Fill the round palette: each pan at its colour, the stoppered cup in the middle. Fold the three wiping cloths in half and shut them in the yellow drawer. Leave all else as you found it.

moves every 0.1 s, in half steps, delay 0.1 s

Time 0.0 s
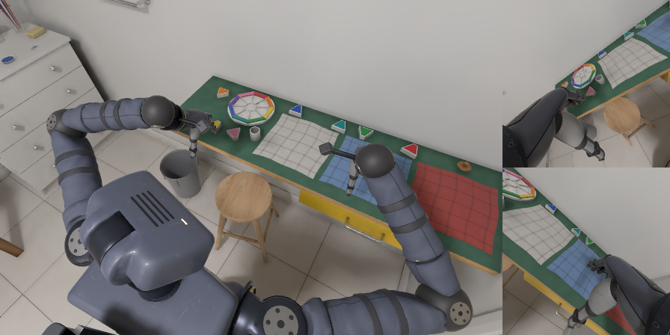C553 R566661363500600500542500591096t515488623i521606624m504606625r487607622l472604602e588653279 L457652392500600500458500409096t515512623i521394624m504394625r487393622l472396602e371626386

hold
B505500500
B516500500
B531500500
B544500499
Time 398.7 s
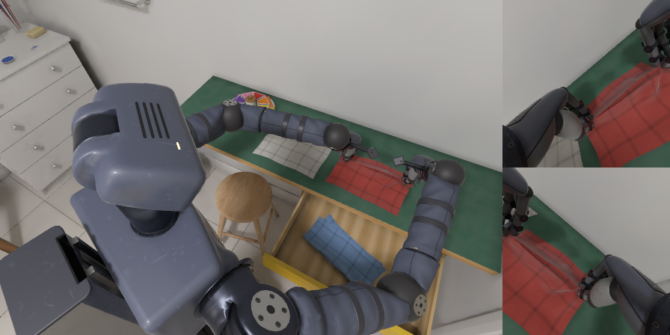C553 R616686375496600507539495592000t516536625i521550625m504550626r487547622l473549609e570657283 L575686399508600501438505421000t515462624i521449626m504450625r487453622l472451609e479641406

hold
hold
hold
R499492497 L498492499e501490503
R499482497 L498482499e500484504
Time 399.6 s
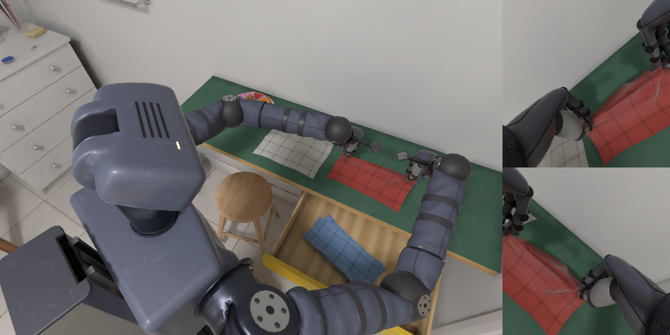C553 R616679375497600507539495592000t516536625i521550625m504550626r487547622l473549609e571655283 L575679399508600501438505421000t515462624i521449626m504450625r487453622l472451609e479637407

R498454496 L498456496
R498454496502500501500 L498456496
R494458491 L495456492
R492462483 L492460486
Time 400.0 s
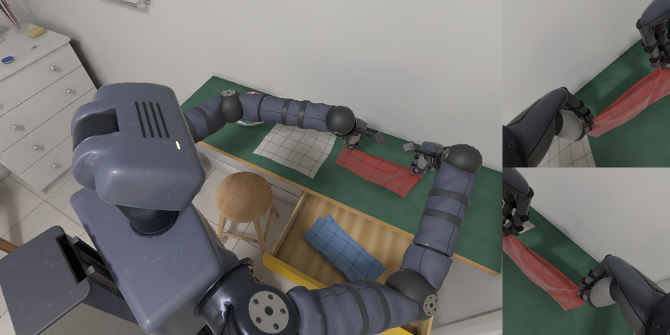C553 R615669374497600508539494592000t516536625i521550625m504550626r487547622l473549609e573651283 L574669398509600501438506422000t515462624i521449626m504450625r487453622l472451609e479633408

R488468474 L487468475e501478503
R483478468 L483480468
R479490463e504504456 L480490464
R480496461500500500500 L480496461
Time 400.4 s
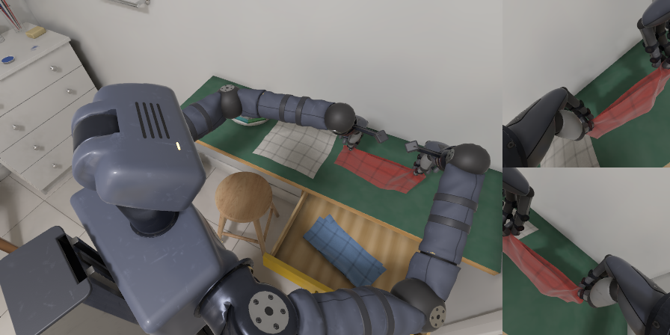C553 R612663368497600509540493592000t516536625i521550625m504550626r487547622l473549609e574650278 L571663392509600501438506422000t515462624i521449626m504450625r487453622l472451609e479629408

R480500461 L478500460500500500500
R478500460 L478500460
R478500460 L478500460
R478500460 L478500460
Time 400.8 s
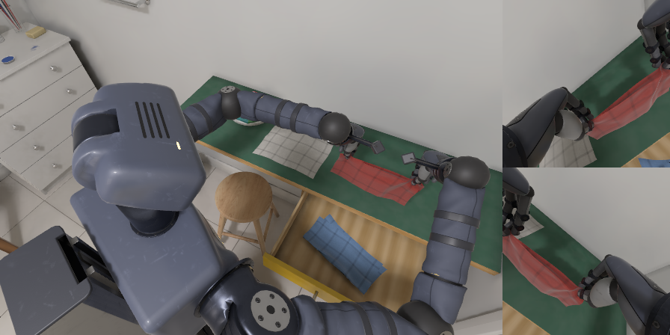C553 R608663359497600509540493592000t516536625i521550625m504550626r487547622l473549609e574652268 L567663384509600501438507422000t515462624i521449626m504450625r487453622l472451609e480630408

R478500460 L478500460
R478500460 L477500462
R480500461 L478500460
R480500461 L478500460e511494490
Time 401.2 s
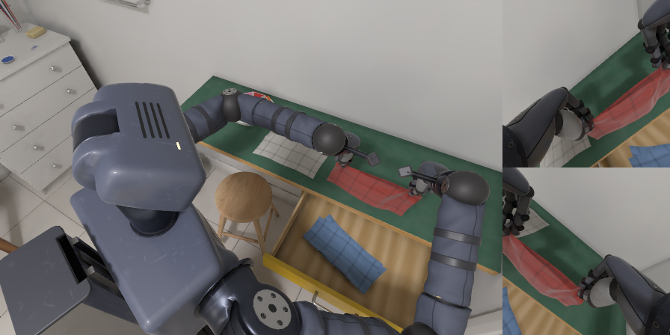C553 R603663352497600509540493592000t516536625i521550625m504550626r487547622l473549609e573654259 L563663376509600501438507422000t515462624i521449626m504450625r487453622l472451609e481631407

R478500460 L478500460e509482494
R478500460 L480500461e509472494
R480502461 L479504463e510468492
R480510464 L479510463e510472492
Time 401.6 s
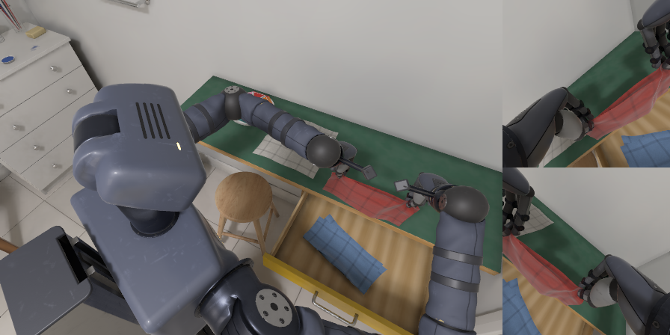C553 R598663342497600509540493592000t516536625i521550625m504550626r487547622l473549609e572654249 L558663366509600501438507422000t515462624i521449626m504450625r487453622l472451609e482628405

R484522469e486502458 L483522470
R489532476e484498462 L490532479
R493540489 L493540489
R497546498 L495546497
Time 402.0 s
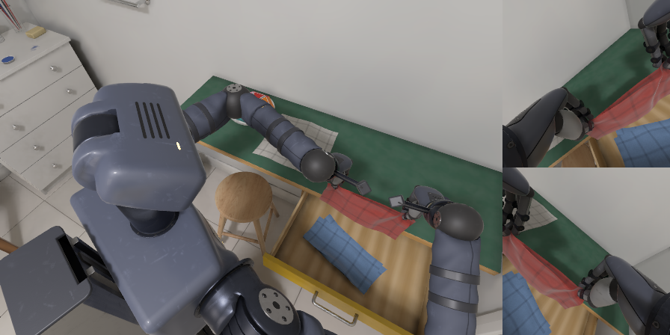C553 R595668336497600509539493592000t516536625i521550625m504550626r487547622l473549609e569654240 L554669361509600501438507422000t515462624i521449626m504450625r487453622l472451609e484625404

R502544501 L501544503500500500500
R502546501 L502544504
R500546500 L500544500
R499544502 L500544500
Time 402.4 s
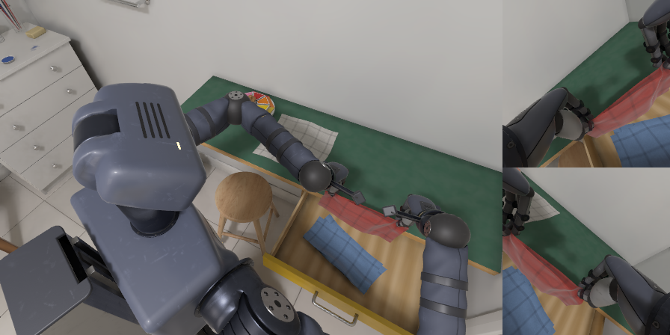C553 R595678336497600509539493592000t516536625i521550625m504550626r487547622l473549609e567657238 L555678361509600501438507422000t515462624i521449626m504450625r487453622l472451609e484631403

R501540503 L499542502
R501536503 L501536503
R502528501 L501528503
R500518500 L500518500
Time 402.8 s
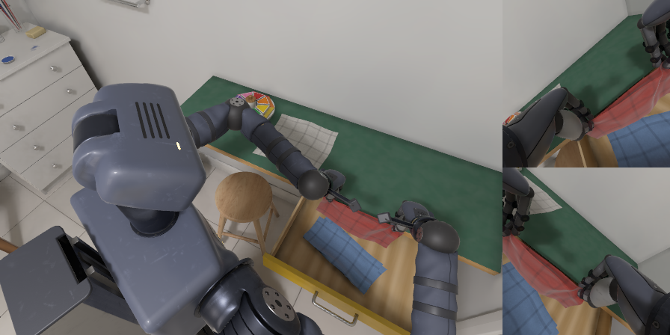C553 R595686337497600509539493592000t516536625i521550625m504550626r487547622l473549609e565660237 L555686361509600501438507422000t515462624i521449626m504450625r487453622l472451609e483636403

hold
R500502500
R500500500
hold
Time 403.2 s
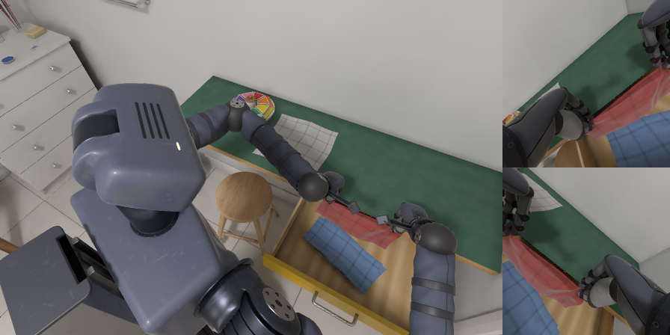C553 R596689337497600509539493592000t516536625i521550625m504550626r487547622l473549609e564661237 L555689361509600501438507422000t515462624i521449626m504450625r487453622l472451609e483638403

hold
hold
hold
hold
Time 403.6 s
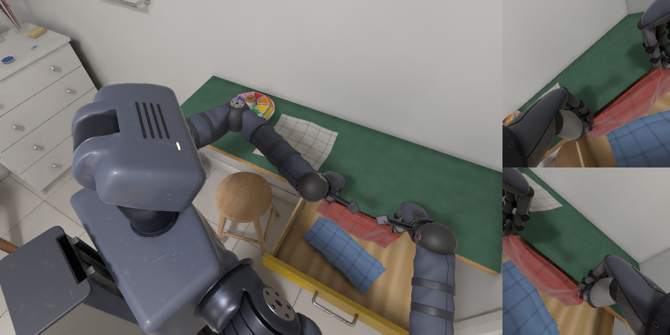C553 R595688337497600509539493592000t516536625i521550625m504550626r487547622l473549609e564661237 L555689361509600501438507422000t515462624i521449626m504450625r487453622l472451609e483638403

hold
hold
hold
hold
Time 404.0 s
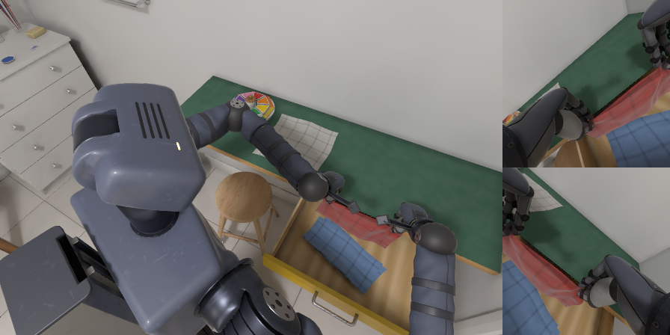C553 R595688337497600509539493592000t516536625i521550625m504550626r487547622l473549609e564661237 L555688361509600501438507422000t515462624i521449626m504450625r487453622l472451609e483638403

hold
hold
R498504499 L498504499
R498510496 L497510498
R497516493 L496516495
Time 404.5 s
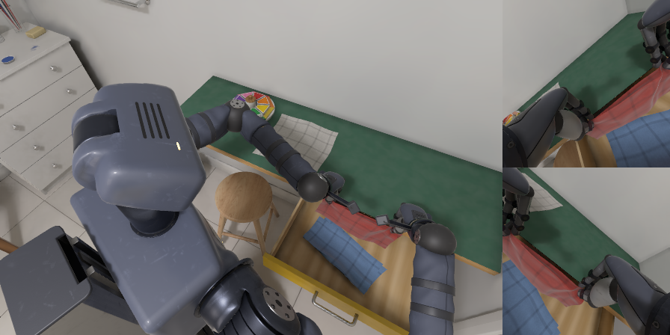C553 R595689336497600509539493592000t516536625i521550625m504550626r487547622l473549609e564661236 L555689361509600501438507422000t515462624i521449626m504450625r487453622l472451609e483638403

R495520492 L495520492
R494520491 L495522490
R491520487 L491520487
R491518485 L489518484501500498500e504506493
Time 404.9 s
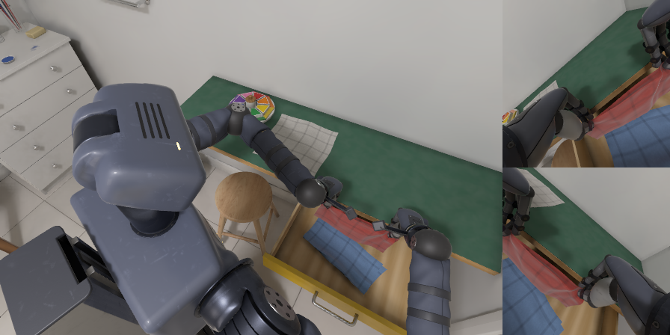C553 R594693335497600509539493592000t516536625i521550625m504550626r487547622l473549609e563662234 L554693359509600501438507422000t515462624i521449626m504450625r487453622l472451609e483640402

R490516482501500498500 L487514483
R488512481503500499500 L488512481
R487510480 L488512481
R488510478 L488510481503500499500
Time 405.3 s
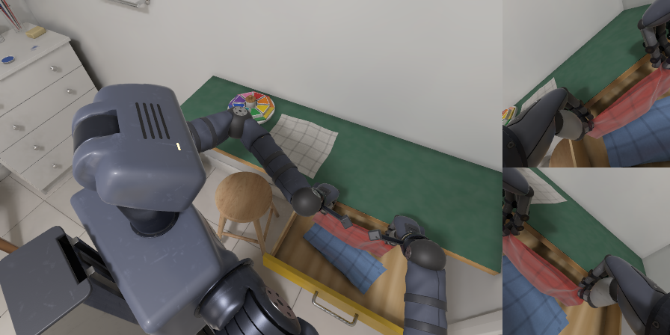C553 R592697331497599510539492592000t516536625i521550625m504550626r487547622l473549609e560661229 L551697355510600502438508422000t515462624i521449626m504450625r487453622l472451609e484642400

R488512481501500498500 L487510480
R488512481 L487512480
R487512483 L488514481
R488516481502500501500 L489516484501500498500
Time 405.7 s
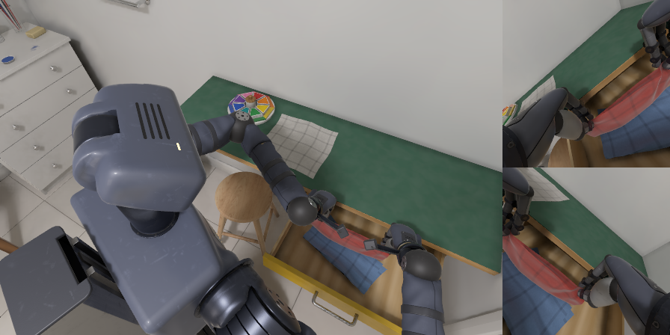C553 R589699326498599510539491591000t516536625i521550625m504550626r487547622l473549609e558659224 L549699351510599503438509422000t515462624i521449626m504450625r487453622l472451609e485644398

R490518482 L489518484e500522488
R489516484503500499500 L489518484e497530486
R489516484 L489516484501500498500e497530486
R489518484 L489518484e497530486
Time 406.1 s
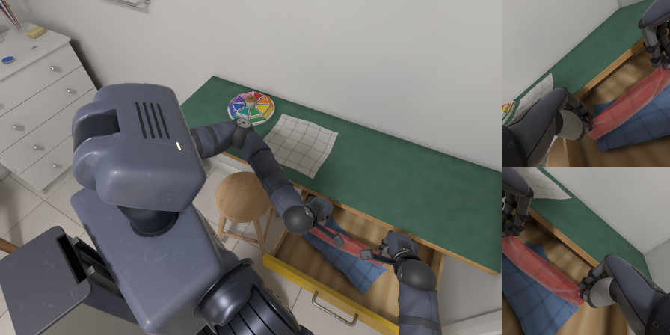C553 R587703323498599512539490591000t516536625i521550626m504550626r487547622l473549609e556657219 L546703347511599504438510422000t515462624i521449626m504450625r487453622l472451609e485649395

R491518485501500498500 L489518484501500498500e497528486
R491518485 L491516485e495528485
R489518484 L489518484503500499500e494532484
R490516482 L489518484e494530484
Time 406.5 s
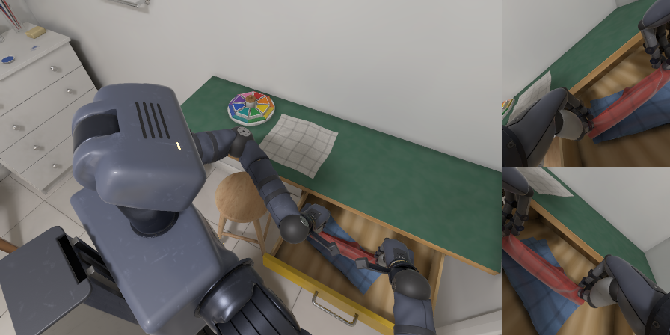C553 R585706320499599513539489591000t516536625i521550626m504550626r487547622l473549609e554655215 L545706344512599505438511422000t515462624i521449626m504450625r487453622l472451609e484655393

R492516483503500499500 L489518484501500498500e495526485
R491518485 L491518485e492528486
R489520484 L491518485501500498500e492528486
R489518484 L491518485e494526484
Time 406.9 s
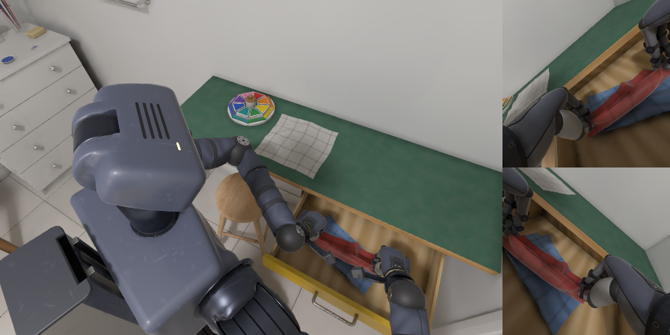C553 R583711316499599514539488591000t516536625i521550626m504550626r487547622l473549609e552652212 L542711340513599506438512422000t515462624i521449626m504450625r487453622l472451609e483662389

R489518484503500499500 L489518484e492526483
R491516485 L489518484501500498500e490526482
R491516485 L489516484e490526482
R489518484 L489518484503500499500e490526482
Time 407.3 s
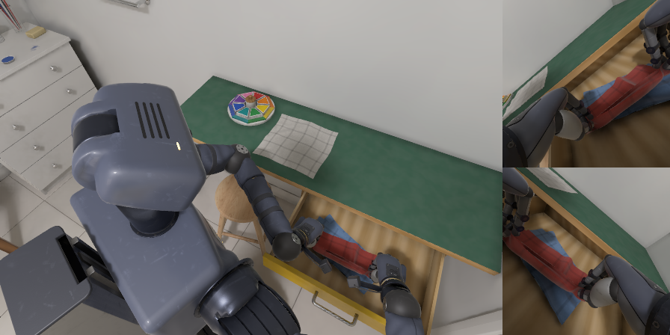C553 R581714313500599515539486591000t516536625i521550626m504550626r487547622l473549609e551650209 L540714337513599507438513422000t515462624i521449626m504450625r487453622l472451609e481667386

R489518484501500498500 L491518485e490526482
R490518482 L491518485e490524482
R489518484 L489518484501500498500e489524484
R491516485502500501500 L489516484e487524483
